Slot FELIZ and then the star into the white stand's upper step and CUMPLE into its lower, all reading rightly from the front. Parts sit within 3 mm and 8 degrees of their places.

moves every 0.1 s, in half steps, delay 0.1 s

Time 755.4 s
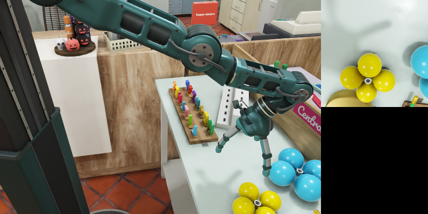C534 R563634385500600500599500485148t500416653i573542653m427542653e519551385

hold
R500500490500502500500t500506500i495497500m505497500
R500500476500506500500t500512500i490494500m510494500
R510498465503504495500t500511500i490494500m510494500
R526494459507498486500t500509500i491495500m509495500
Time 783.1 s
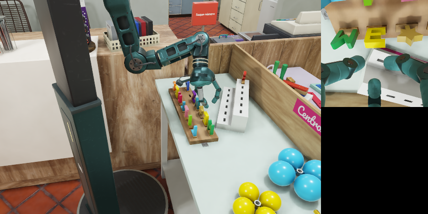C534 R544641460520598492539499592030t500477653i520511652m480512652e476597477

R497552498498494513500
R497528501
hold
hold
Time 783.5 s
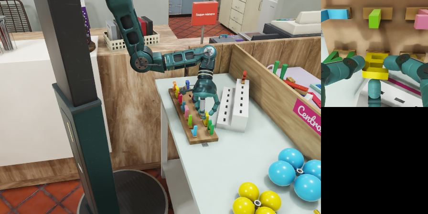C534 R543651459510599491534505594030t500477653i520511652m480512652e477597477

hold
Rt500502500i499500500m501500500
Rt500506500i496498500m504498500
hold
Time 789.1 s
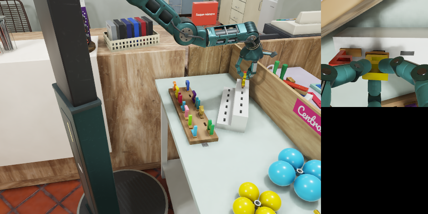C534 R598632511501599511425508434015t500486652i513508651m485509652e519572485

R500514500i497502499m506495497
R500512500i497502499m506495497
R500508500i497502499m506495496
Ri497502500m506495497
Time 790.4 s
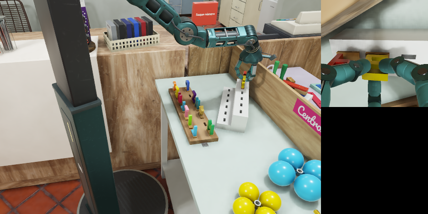C534 R598635511501599511425508434017t500485652i514508651m483510652e519571485

Rt500494500i505503500m496502500
Ri504502501m498501500
Rt500497501
hold
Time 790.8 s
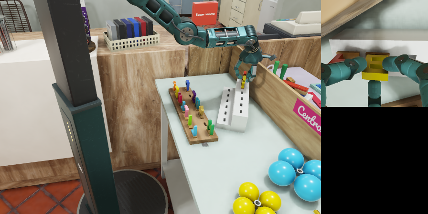C534 R598635511501599511425508434029t500478652i520511652m480512652e519571485

R500498500
R500496500t500499500
R498484499
R498466499498498499500
R485466483498478496500
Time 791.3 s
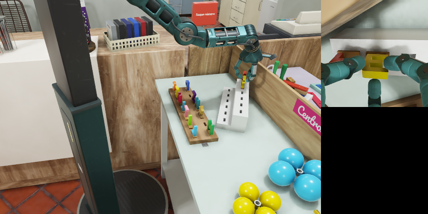C534 R598633511501599511425508434030t500477653i520511652m480512652e519572485

R463480462496450492500
R450494446495432489500
R445498442494426488500
R445502442491426484500
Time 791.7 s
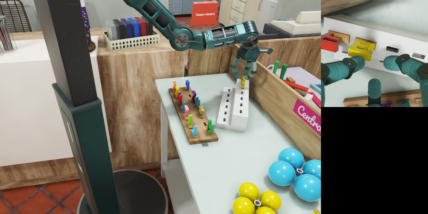C534 R592629504504600509450510414030t500477652i520511652m480512652e515576480

R447504444489428480500
R447506446487430476500
R446506448482432473500
R448506449477434467500
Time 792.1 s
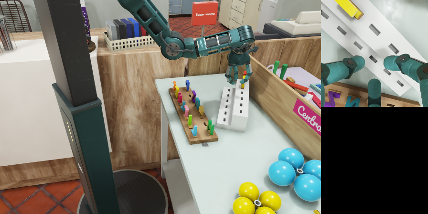C534 R581629492515599506502506400030t500477652i520511652m480512652e507583474

R449508450473438462500
R451510451469442461500
R450510453464446460500
R451510454459446464500
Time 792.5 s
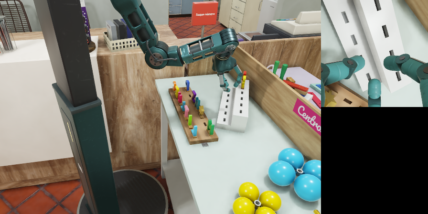C534 R570630481541591500545480413030t500477652i520511652m480512652e491592472

R451510451454446468500
R450510449451446476500
R449512447447446485500
R447514446445446496500
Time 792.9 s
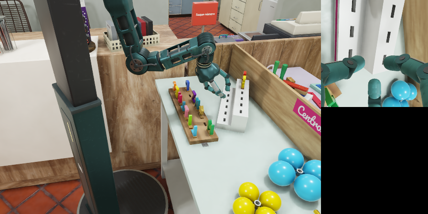C534 R559632468564576494566441454030t500477652i520511652m480512652e470598474

R448514445445446506500
R448516445446446514500
R450518446451446522500
R453518445455446530500
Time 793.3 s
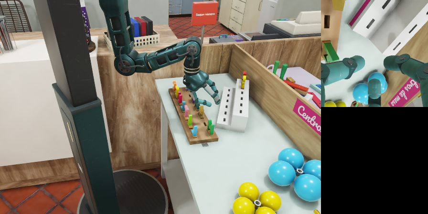C534 R547636456564576490577437509030t500477652i520511652m480512652e462599475

R454520446460446536500
R458524449468446543500
R461526451474446548500
R466534457481448548500
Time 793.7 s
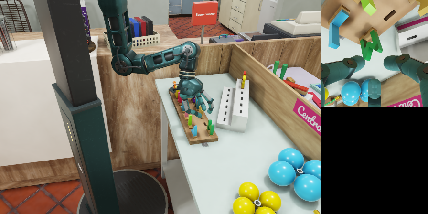C534 R537640445545589491577467554030t500476652i520511652m480512652e463599475

R470544462490452546500
R481544475496468534500
R492538490500486517500
R498524499500498507500
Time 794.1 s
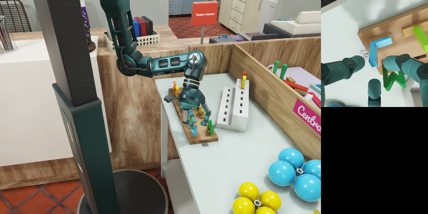C534 R531649438520598495564491577030t500476652i520511652m480512652e468598473

hold
hold
hold
Rt500501500i499500500
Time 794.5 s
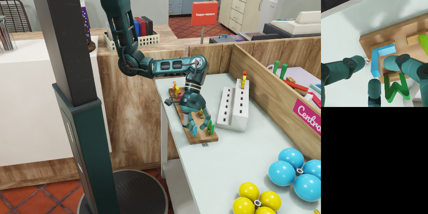C534 R531651438518598494564493577030t500476652i520511652m480512652e468598473

Rt500505500i496498500m504498500
hold
Rt500505500i496498500
Rt500505500i496498500m504498500
Rt500505500i496498500m504498500
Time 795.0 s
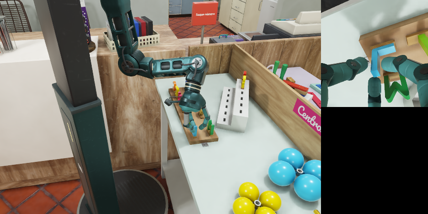C534 R531651438518598494564492577021t500481652i516509652m483510652e468598473

Rt500505500i496498500
Rt500505500i496497500m504498500
Ri496498500m504498500
Rt500500499i499500500m502499500
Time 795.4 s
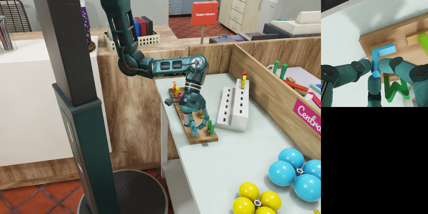C534 R531651438518598494564492577012t500487653i512507653m487508652e468598473

Rt500504498i495497497m504498498
Rt500508496i490494494m508495495
Rt500511495i487492492m512493493
R500498500
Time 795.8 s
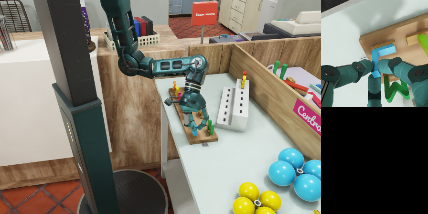C534 R531651438518598494564492577009t500488652i511506652m488507652e468598473

R500492500
R500478500m510494494
R500464500
R504444505499508484500
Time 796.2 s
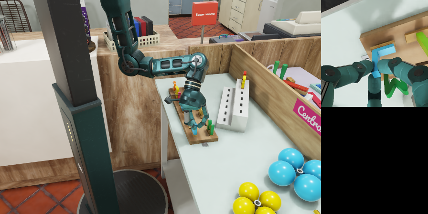C534 R531647438518598494564492577008t500489652i511506652m489507652e469598473

R508426513496518461500
R516430523499530448500
R523444533509544445500
R533460540520550446500
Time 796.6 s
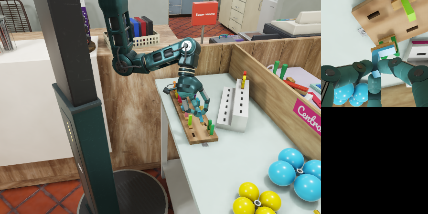C534 R534634441544589489571473565008t500489652i511506652m489507652e462599475

R539470542530552450500
R542476541538552456500
R545480544545550460500
R546482546551550469500
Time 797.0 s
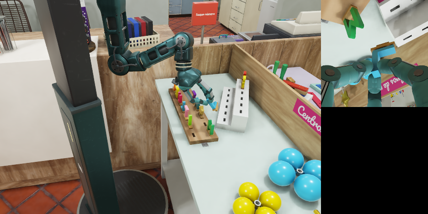C534 R545627452569570485572433519008t500489652i511506652m489507652e457599476

R546484546556550476500
R549486546557552484500
R550488547559552492500
R550490547559550499500
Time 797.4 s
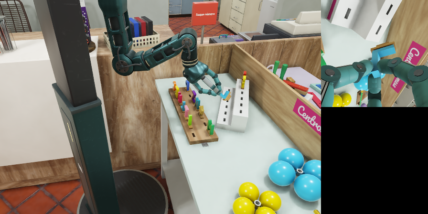C534 R555623462572568486560429463008t500489652i511506652m489507652e464599475

R550492544559550507500
R546492542556550517500
R545492541554550528500
R544496538548550536500
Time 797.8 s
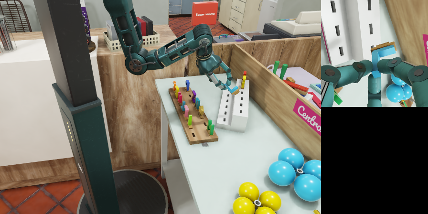C534 R564622472559580491543459419008t500489652i511506652m489506652e479596473

R543498537542550541500i488492492
R543498537538552543500i488492492
R541498536532556544500i488492493
R543498537525558544500i489492493
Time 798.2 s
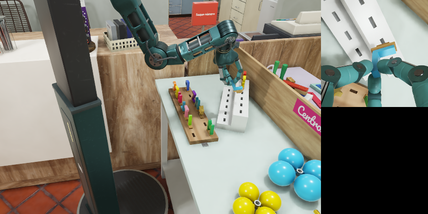C534 R573622480527596499514495401008t500489652i511506652m489507652e498588471

R543500540522562542500i489492493
R545502541515566537500i489492493
R545506544510568534500i489491493
R547508545505572528500i489491493
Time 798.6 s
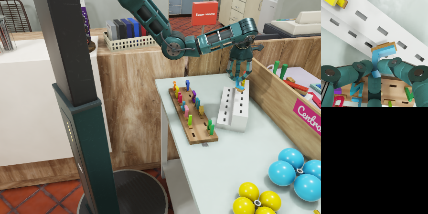C534 R581622488501600504473504404008t500489652i511506652m489506652e509581472

R549512546500574522500i489491493
R547516548497574515500i489491493
R544520545495572511500i489491493
R535526534494556508500i489491493
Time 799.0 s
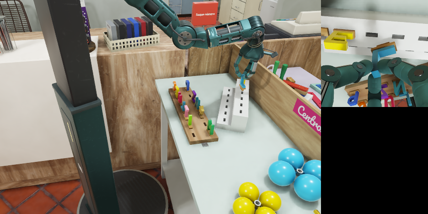C534 R590625498488599507427496432008t500489652i511506652m489506652e518573478

R522528520495534504500i489491493
R510522507497516501500i489491493
Ri489491493
R499502497499500497500i489491493
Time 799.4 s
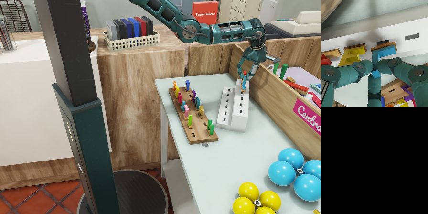C534 R595630502486599508414491450008t500489652i511506652m489506652e522568483

R498500499i489491493
Ri489491493
Ri489491493
R500500500501508498500i489491493
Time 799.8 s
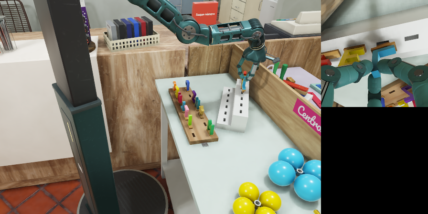C534 R595630502487599508414492450008t500489652i511506652m489506652e521569483

R497500501502522494500i489491493
R496502499502520494500i489491493
R497506501i489491493
R500508500500502500500i489491493
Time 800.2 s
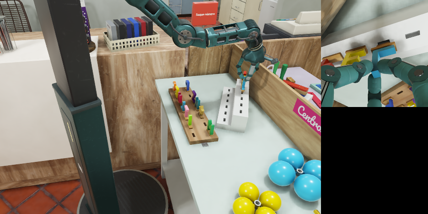C534 R594630502491599510409496460008t500489652i511506652m489506652e518573483

R502510501i489491493
R502512501i489490493
R500514500i489490493m509494495
R498514499t501510495i489490493
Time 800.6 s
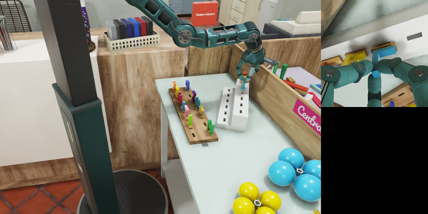C534 R594633502491599510408495460008t500489652i511506652m489507652e518573483

R498512499t501510495i489490493
R500508500t501510495i489490493
Rt501510495i489490493
Rt501510495i489490493
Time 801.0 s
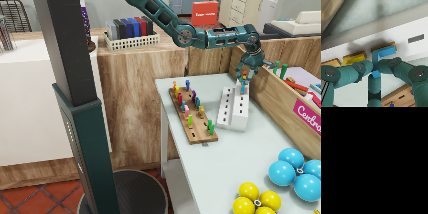C534 R594635502491599510408495460008t500489652i511506652m489507652e518573483

R500500500t501510495i489490493
Rt501509495i490491493m508495495
Rt500504498i495496497m504498498
Rt500499500i501500500m499500500
Rt500499500
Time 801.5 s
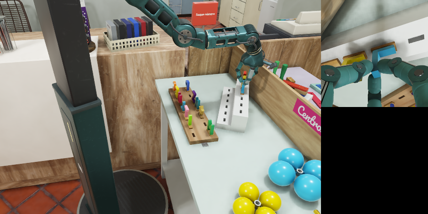C534 R594635502491599510408495460011t500487652i512507653m488507652e518573483

Rt500498500i501501500m499501500
Rt500498500i502501500m498501500
Rt500496500i503502500m497502500
Rt500495500i504502500m496503500
Rm497502500
Rt500497500
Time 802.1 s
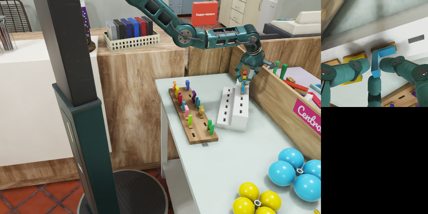C534 R594635502491599510408495460018t500483652i515509652m485509652e518573483

hold
R500498500
R500496500
R498486499
R495470497
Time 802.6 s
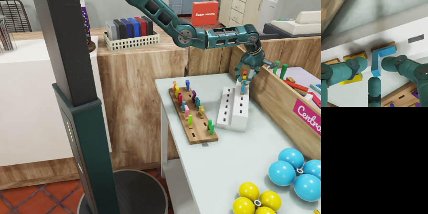C534 R594635502491599510408495460023t500480652i517510653m483510652e518573483

R477458484499492497500
R448452466499482497500
R425462450499474497500
R412474441499470494500
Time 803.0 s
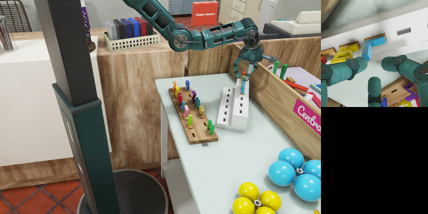C534 R589627499492599509411497455023t500480652i517510653m483510652e513578481

R407488438499468494500
R407498438498466496500
R409508439498466496500
R409514439498466496500
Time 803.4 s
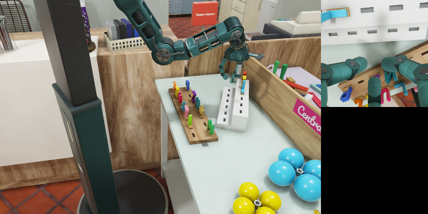C534 R570623486495600507423500436023t500480652i517510653m483510652e498589474

R409520439497468498500
R410524440497468498500
R412530441497468498500
R413538442497470498500
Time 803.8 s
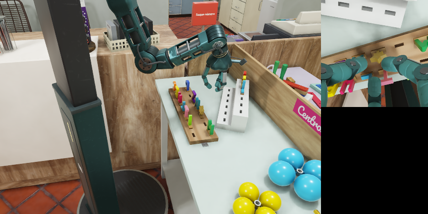C534 R549628471498600503443502418023t500480652i517510653m483510652e479596470

R418550446497472498500
R426560449497472498500
R441570459496478499500
R459578471497484501500
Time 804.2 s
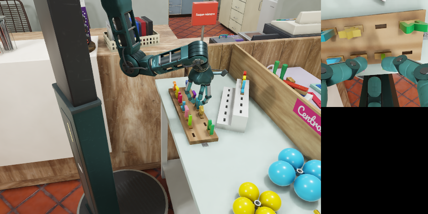C534 R534637460500600501460501409023t500480652i517510653m483510652e469598470

R477568484
R492548494
R500524500
hold
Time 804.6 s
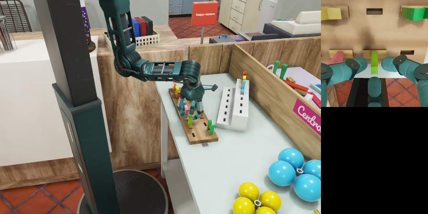C534 R528651456500600501466500406023t500480652i517510653m483510652e464599472

R500500500
hold
Rt500501500i499499500
Rt500505500i496497500m503498501
hold
Rt500505500i495497500m504498500
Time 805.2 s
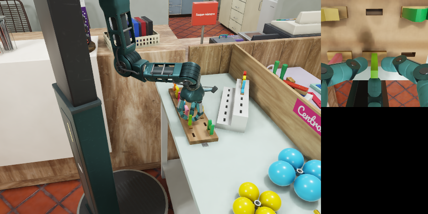C534 R528652456500600500466500406019t500483652i515509653m484509653e464599472

Rt500505500i495497500m505497500
Rt500505500m505497500
Rt500501499i498499499m501499499
Rt500504498i494496496m505497497
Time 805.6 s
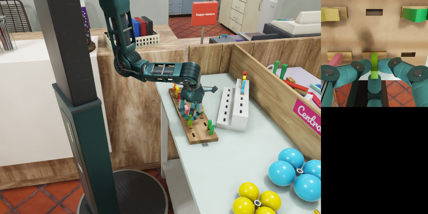C534 R528652456500600500466500406010t500487653i512507653m488507653e464599472

Rt500508495i489494493m509495494
hold
hold
R500498500t500506497i492495495m506496496
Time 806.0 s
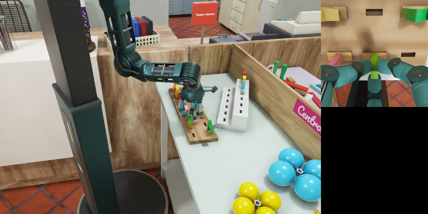C534 R528652456500600500466500406008t500488652i510506652m489506652e464599472

R500492500m506497497
R500482500
R500472500i492495496
R513454506500502500500
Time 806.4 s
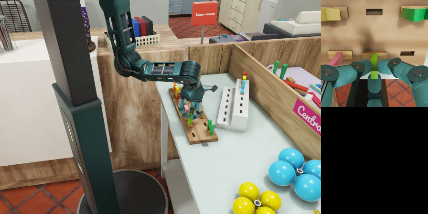C534 R528650456500600500466500406008t500487652i511506652m489506652e465599472

R529438515500506500500
R552434524500510500500
R569444533500516500500
R582454540500518500500
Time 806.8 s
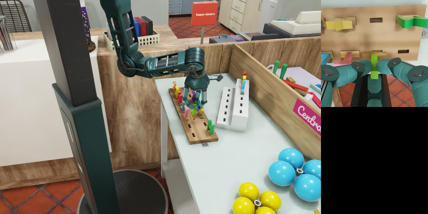C534 R534638459500600500462500407008t500487652i511506652m489506652e470598470

R586464540500520500500
R588470542501520498500
R590474543501520498500t500507497i491494495
R590478543501520498500t500508496i490493494m508495496
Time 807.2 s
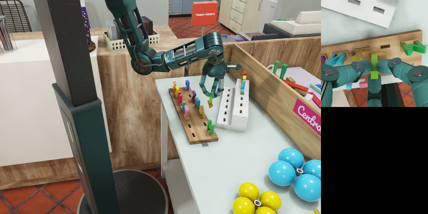C534 R554629469500600500448500415008t500487652i511506652m489506652e487593469

R590482543500522500500t500509496i488492493m509494495
R591488544500522500500i488492493
R591492544501520498500t500509495i489492493
R586502540501520498500i489492493
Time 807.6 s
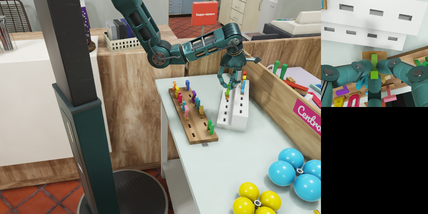C534 R571626477499600500436499423008t500488652i510506652m489506651e498588471

R581512537499518497500i489492493
R557520527499512497500i489492493
R528524512499506497500i489492493
R508520503t500508496i490492494m508495496
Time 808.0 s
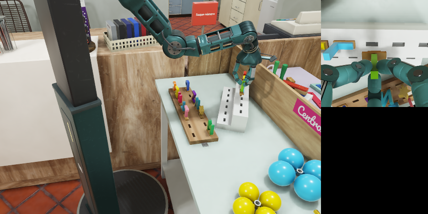C534 R588629486499600500427499432008t500488652i510506652m489506651e511580475

Rt500506497i493494495m505497497
R498502499i493494495
Ri493494495
Ri493494495
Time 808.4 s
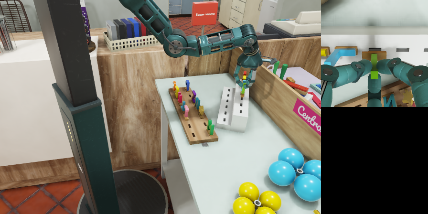C534 R589631486500600500427500432008t500487652i511506652m489506651e510580475

R501502498500502500500i493493495
R499504497i493493496
R499506497499502497500i493493496
R500506500i493493496
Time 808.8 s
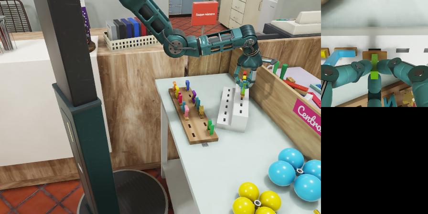C534 R589631486500600500426500433008t500487652i511506652m489506651e510580475

R499506502i492493495
R499508502i492493495
R500510500i492493495
R500512500i492493496m505497498
